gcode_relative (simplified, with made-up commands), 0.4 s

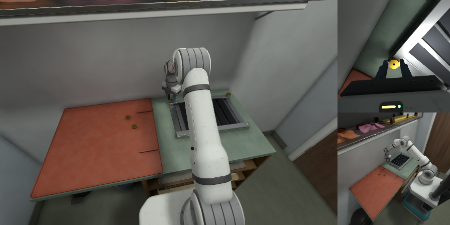R 707 -16 874, 0 0 -100, -74 -67 0, 34. Base. Camera 2 135 1519, 67 -13 -73, -19 -98 0

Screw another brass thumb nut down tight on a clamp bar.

G91 G1 X0.5 Y-0.1 Z0.1 A0.0 B0.0 C0.8 S0.0
